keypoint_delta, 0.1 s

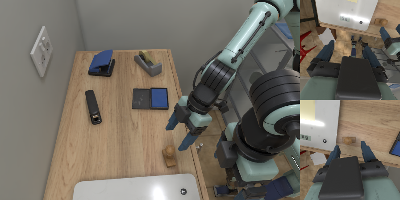R 97 561 367, -34 93 -16, -43 0 90, 67. L 172 427 186, 0 100 0, -9 0 100, 94. Camera 673, 2 74 67, 100 -3 0

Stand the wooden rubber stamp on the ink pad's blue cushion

R502499491 L500500500
